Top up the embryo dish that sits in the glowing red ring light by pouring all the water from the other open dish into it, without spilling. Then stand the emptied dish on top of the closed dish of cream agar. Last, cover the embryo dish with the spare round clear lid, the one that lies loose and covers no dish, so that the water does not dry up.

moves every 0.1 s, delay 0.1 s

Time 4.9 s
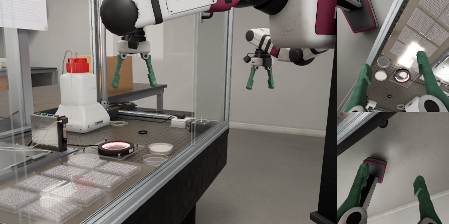C511 R602533585500600500594500535100e621495529 L478520477500600500406500465100e478476416

hold
L501500502501497500500
L502501504502493499500
L503504509503485497500
L504506516505476495500
L506507522507468493500
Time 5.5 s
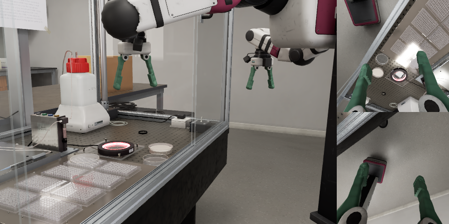C511 R602533585500600500594500535100e621495529 L479522481504600505417506445100e479480418

L508508526508462491500
L508509527507459489500
L508510528507458487500
L509510528506458485500
L509509528505458483500
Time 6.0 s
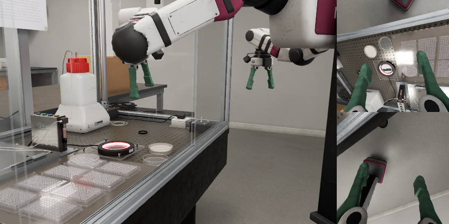C511 R602533585500600500594500535100e621495529 L483527496515596525483527405100e484493424

L508509528504459481500
L508509528503460480500
L508508528502461478500
L508508528502462477500
L508508525501466477500
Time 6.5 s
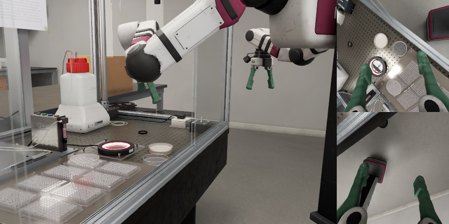C511 R602533585500600500594500535100e621495529 L488532512525586544562521425100e491503430

L507507521500471479500
L505505516500479484500
L503503510500487490500
L501501505500493495500
hold
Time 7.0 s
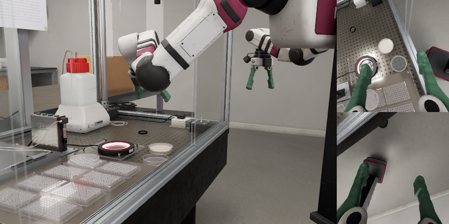C511 R602533585500600500594500535100e621495529 L490534520530579554587500452100e494507434

hold
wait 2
L501501500
R500503500e500504500 L501504500e500504500
R500509500e500509500 L500509500e499508499
R500515500e500515500 L500514500e499514499
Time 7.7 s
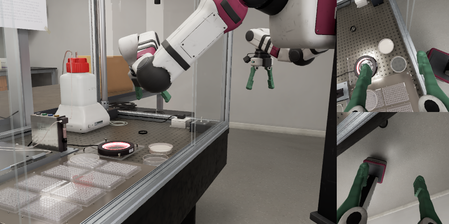C511 R602534585500600500594500535100e621497529 L490536520530579554588500452100e495510434

R500520500e500519500 L500519500e500519499
R500524500e500522499 L500524500e501522500
R500526500e500523499 L500526500e502523500
R501524500e500522499 L500523500e501522500
R501520500e500521500 L500520500e500520500
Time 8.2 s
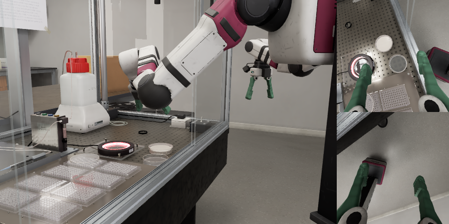C511 R602547585500600500594500535100e621508529 L490548520530579554587500452100e495521434

R500519500e500520500 L500520500e500520500
R500520499e500520500 L500520500e500520500
R500519500e500520500 L501519500e500519500
R500519500e500520500 L501519500e500520500
R500520500e500520500 L500520500e500520500
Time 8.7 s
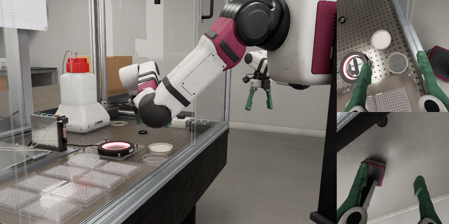C511 R602558585500600500594500535100e621519529 L490559520530579554588500452100e495533434

R500520500e500520500 L500520500e500520500
R500519500e500520500 L500519500e499519500
R500520500e500521500 L500520500e499520500
R500521500e500521500 L500521500e500521500
R500520500e500521500 L500520500e500520500
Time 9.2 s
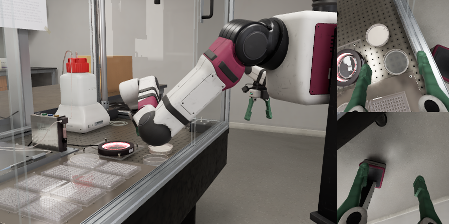C511 R602569585500600500594500535100e621531529 L490571520530579554587500452100e495544434

R500519500e500520500 L500519500e499520499
R500517500e500520501 L500516500e498518499
R501512500e500517501 L500512500e497515499
R501506500 L500506500
hold
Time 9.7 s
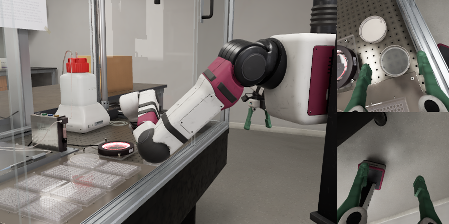C511 R602578585500600500594500535100e621540529 L490579520530579554588500452100e494553434

hold
L501501499
hold
hold
L500503501
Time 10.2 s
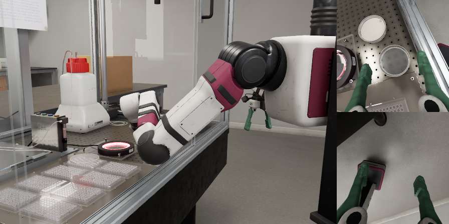C511 R602578585500600500594500535100e621540529 L490579520530579554588500452100e495552434

L501507503
L502512505
L504518507
L503518507
L502515505
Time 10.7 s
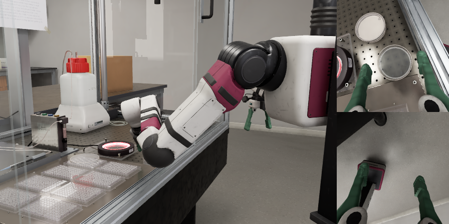C511 R602578585500600500594500535100e621540529 L491586522530579554587500451100e500557437

L501512502
R500500499 L500510501
L500507500
hold
hold
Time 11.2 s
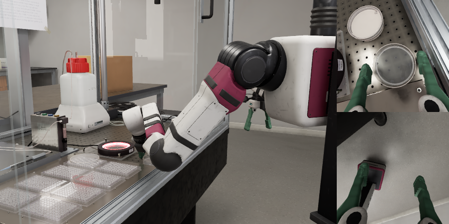C511 R602578585500600500594500535100e621540529 L492591523530579554587500451100e502559439

L500500500500500500460
L500500500500500500460
L500500500500500500460
hold
L501500500500500500460
L501500500500500500460
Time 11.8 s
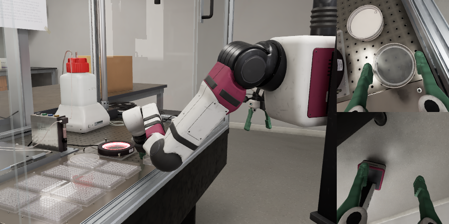C511 R602578585500600500594500535100e621540529 L492591523530579554587500452092e502559439

L500500500500500500490
L500500500500500500490
L500500500500500500490
hold
hold
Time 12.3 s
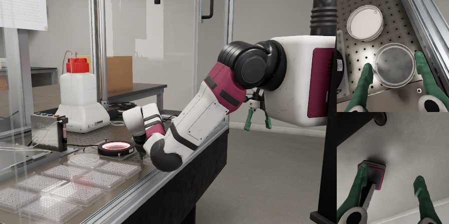C511 R602578585500600500594500535100e621540529 L492591523530579554587500452091e502559439

hold
hold
hold
L499496500
L498492500
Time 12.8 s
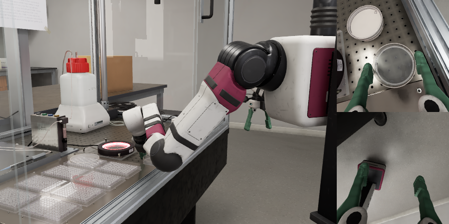C511 R602578585500600500594500535100e621540529 L491591523530579554588500452091e502559439

L498486501
L497481502
L493483503500498500500
L488488505500496499500
L482493507500494499500
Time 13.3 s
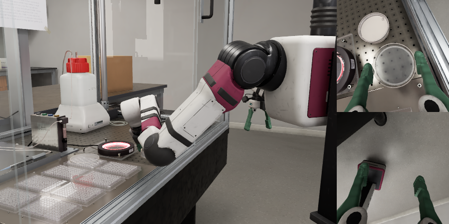C511 R602578585500600500594500535100e621540529 L488583525528579555589500454091e497554440

L477497509500492500500
L472499511500490501500
L467499512500489501500
L465499513500488501500
L465500514501488501500
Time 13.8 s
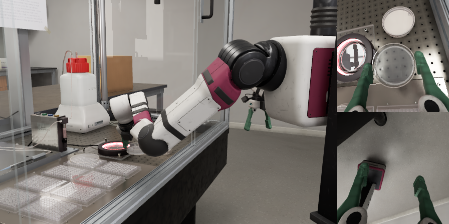C511 R602578585500600500594500535100e621540529 L472582531518579559596499471091e493550446

L464500514501487501500
L464499513500487501500
L464499513500487501500
L465499513500487501500
L467499513500488501500
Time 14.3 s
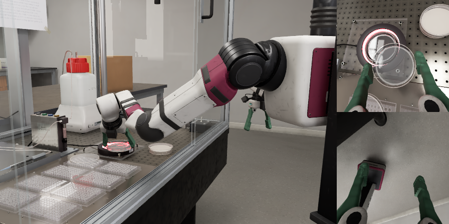C511 R602578585500600500594500535100e621540529 L452582539504579562600499494091e491543458

L471499512500490501500
L476500509500492501500
L481500507500493501500
L488500504499495501500
L494499502499497500500
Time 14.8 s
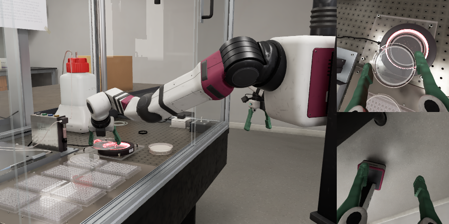C511 R602578585500600500594500535100e621540529 L440582543495579561600500508091e491533471

L497499501
hold
hold
hold
hold
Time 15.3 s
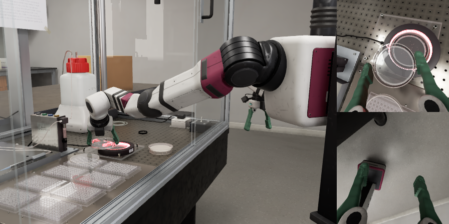C511 R602578585500600500594500535100e621540529 L439581544494579561600500510091e491531472

hold
hold
hold
L500500500500500501500
L500499501499500502500
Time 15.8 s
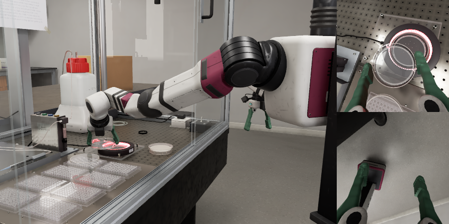C511 R602578585500600500594500535100e621540529 L439582544494579561600500510091e491532472

L500498501498500502500
L501497501497501504500
L501497501496502506500
L501497501495502507500
L501496502494502508500
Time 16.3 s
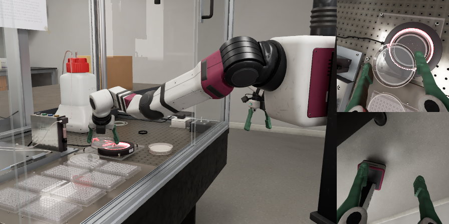C511 R602578585500600500594500535100e621540529 L439581544489582557599508508091e492533472

L501496502494501508500
L501496502495501507500
L501497501496501507500
L500497501496501506500
L500498500496501505500
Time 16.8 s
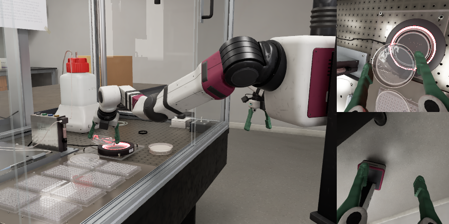C511 R602578585500600500594500535100e621540529 L440579545478585548597523503091e496535475

L500498500497501505500
L501498500497501505500
L501498500497500505500
L501498501497500504500
L501498501497501504500
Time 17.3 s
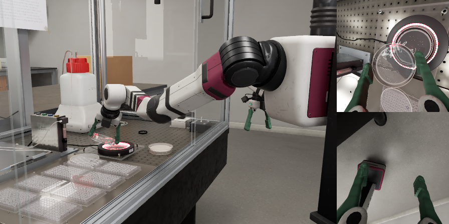C511 R602578585500600500594500535100e621540529 L440578545471585543595532501091e498536477

L500497500497501505500
L501497500496501505500
L501498500496501505500
L501498500496501506500
L502498500496501506500
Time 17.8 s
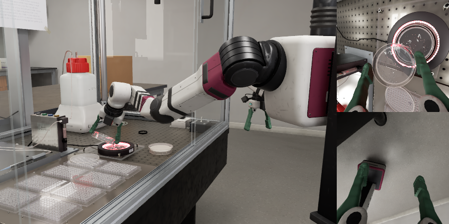C511 R602578585500600500594500535100e621540529 L440577545464585539592540496091e500537478

L502497500496501507500
L501497500496502507500
L502497501496503507500
L503497501495503508500
L503497501495502509500
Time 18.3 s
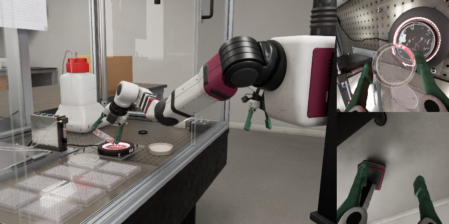C511 R602578585500600500594500535100e621540529 L441575546453582533584553488091e504539480

L503497501495502510500
L503496502494503511500
L503496503493504511500
L503496503494504512500
L504497503494504513500
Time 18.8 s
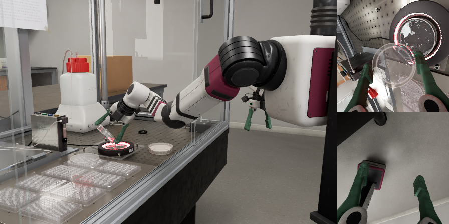C511 R602578585500600500594500535100e621540529 L443573547439574527571567477091e510542482

L504497503493504514500
L504497503493504515500
L505497503494504515500
L505497503494504514500
L505496503494504515500
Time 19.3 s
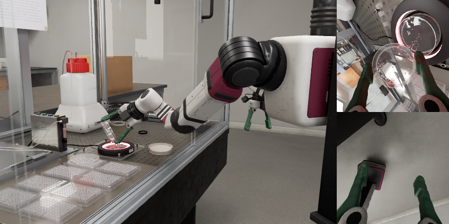C511 R602578585500600500594500535100e621540529 L445571549423559524548579463091e517546483

L506497503494504515500
L506498502495503515500
L505499502495503514500
L505499503496503513500
L505497502496502512500
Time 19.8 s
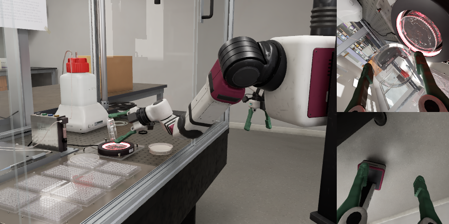C511 R602578585500600500594500535100e621540529 L448570550412540524525584452091e521549482

L505495501496501511500
L504495501497500510500
L504495501498500509500
L503495501498500507500
L502497501498500505500
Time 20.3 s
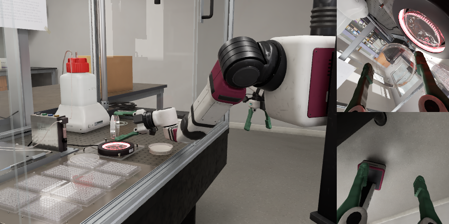C511 R602578585500600500594500535100e621540529 L451568551405523523508584447091e523550483

L502497501499500504500
L501498500499500503500
hold
L500499499500500501500
hold
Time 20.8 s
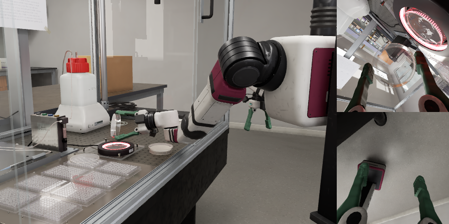C511 R602578585500600500594500535100e621540529 L451567551404519523503584445091e524550483

hold
hold
hold
hold
hold
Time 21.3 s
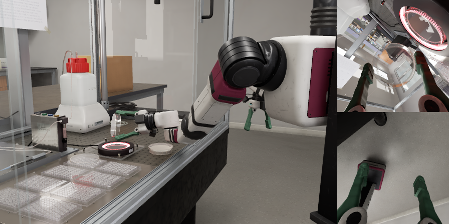C511 R602578585500600500594500535100e621540529 L451567551404519523503584445091e524550483

hold
L499501499501500496500
L497502496503498490500
L495503492506496482500
L494504489510494475500
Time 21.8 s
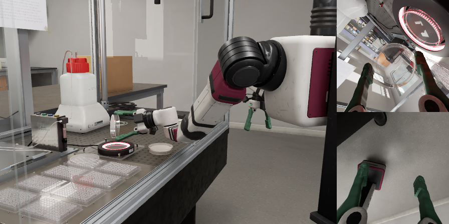C511 R602578585500600500594500535100e621540529 L450568549408532522518585450091e523551482

L494505488512494471500
L496505490512494469500
L504506494513496469500
L513507497514498469500
L524508501514500469500
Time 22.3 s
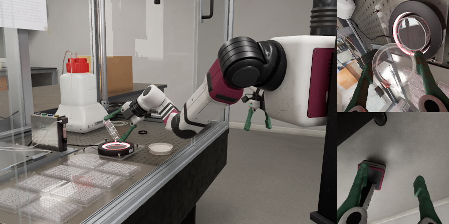C511 R602578585500600500594500535100e621540529 L450571545436572528566570473091e514549479

L533508507513502469500
L542509511512504470500
L548509514511506471500
L550508515510507474500
L550508515509507475500
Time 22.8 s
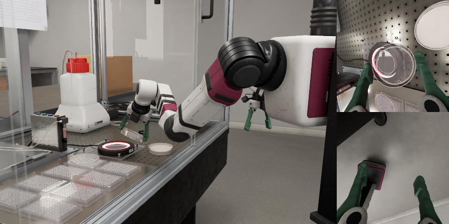C511 R602578585500600500594500535100e621540529 L473575551483585549592532478091e511551474

L549507515508507476500
L545507513507506478500
L535508510505505483500
L523510507503503489500
L512514504502502494500
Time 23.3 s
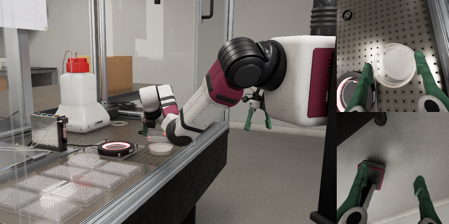C511 R602578585500600500594500535100e621540529 L494579557517580558595502470091e513553473

L505517501
L501515500500500499500
L500510499
L500505499
hold
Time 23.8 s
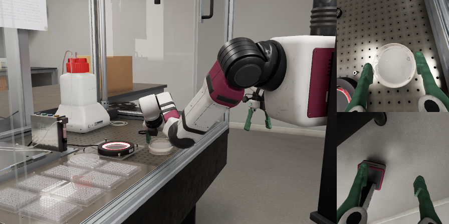C511 R602578585500600500594500535100e621540529 L496586558519579559595500469091e514554472

hold
L500500500500500500510
hold
hold
hold
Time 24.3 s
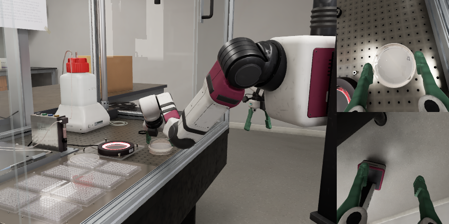C511 R602578585500600500594500535100e621540529 L496586558519579559595500469093e514554472

hold
hold
L500496500
L499490498
L497483496500499500500
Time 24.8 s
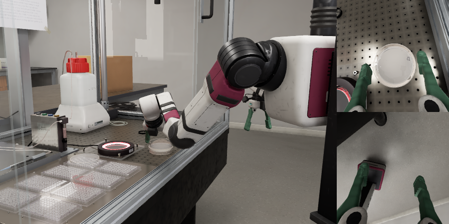C511 R602578585500600500594500535100e621540529 L495584557519579559595500469100e513554472

L495478493
L489480487499498500500
L478487478499496500500
L468493470499494500500
L459498462498492500500
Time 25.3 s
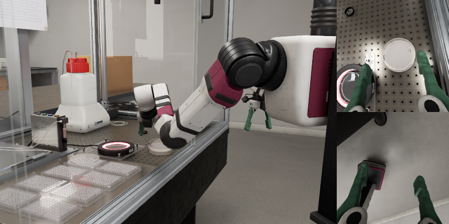C511 R602578585500600500594500535100e621540529 L486575548515580559597500476100e504553464

L453500459497491500500
L451500459497490500500
L451500460498490500500
L451500461498490501500
L450501462498490501500
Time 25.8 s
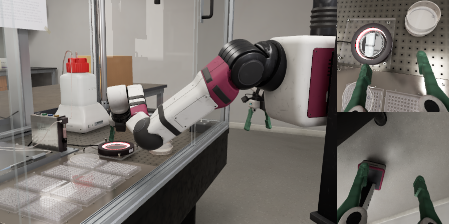C511 R602578585500600500594500535100e621540529 L459575525503582557600500494100e488545442

L448502463498491500500
L450502466498491500500
L454501469498491500500
L462503475498493500500
L474504484498495501500
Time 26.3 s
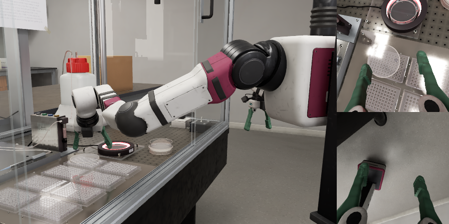C511 R602578585500600500594500535100e621540529 L434576508496584554600499510100e481534435

L485506494499497501500
L493509501
L498509504
hold
hold
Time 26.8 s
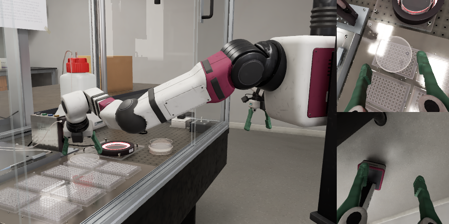C511 R602578585500600500594500535100e621540529 L429580507494585553599500512100e481534439

hold
L501500500
hold
L500503501
L500506502
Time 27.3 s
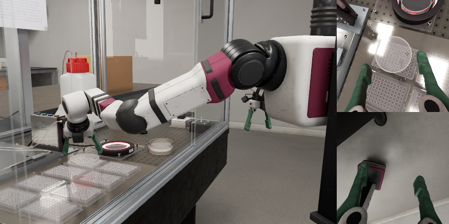C511 R602578585500600500594500535100e621540529 L429580507493585553599500513100e482535439

L500510505
L500515507
L500514509
L500509509
L499504508
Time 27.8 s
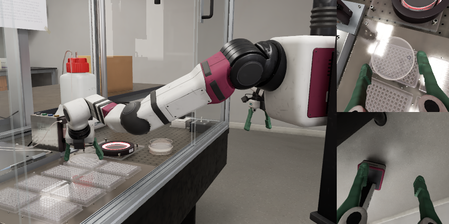C511 R602578585500600500594500535100e621540529 L429587511494585553599500512100e484537446

L499502508
L499501506
L500501505
L500501503
hold
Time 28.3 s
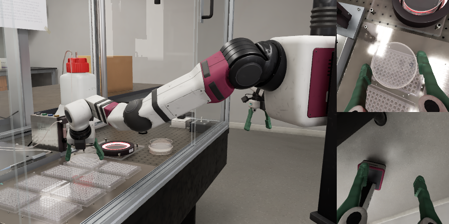C511 R602578585500600500594500535100e621540529 L429588514494585553599500513100e484536451

hold
hold
L500499500500500500460
L500499500500500500460
L500500500500500500460
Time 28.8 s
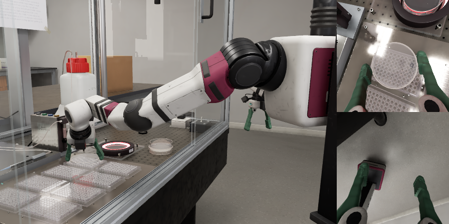C511 R602578585500600500594500535100e621540529 L429588514493585553599500513100e484536451

hold
hold
hold
hold
hold
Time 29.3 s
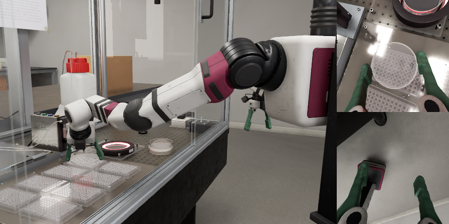C511 R602578585500600500594500535100e621540529 L429588514493585553599500513099e484536451

hold
hold
L500494500
L500488500
L502484502
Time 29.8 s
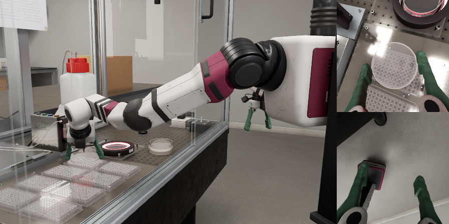C511 R602578585500600500594500535100e621540529 L429585514493585553599500513098e484535450

L504483506
L509487516
L514491527
L519496536
L522497541
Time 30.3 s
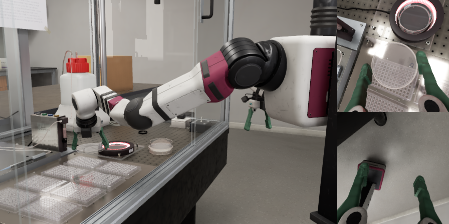C511 R602578585500600500594500535100e621540529 L433579523493585553599500513098e485535453

L524498543
L524498542
L522498541500501501500
L520498538
L516500529
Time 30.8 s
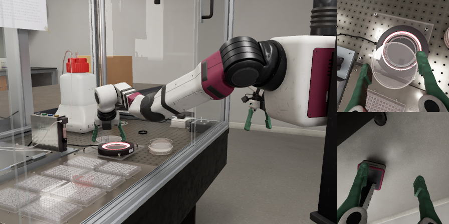C511 R602578585500600500594500535100e621540529 L447578548494585553599500511098e495533476

L511503520500500500500
L506506510
L502508503
hold
hold
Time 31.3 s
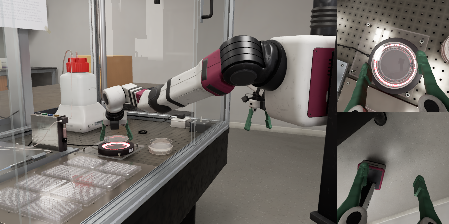C511 R602578585500600500594500535100e621540529 L450581554494585553599500511098e499529482

L500500499
hold
L500501500
L499505499
L499508499
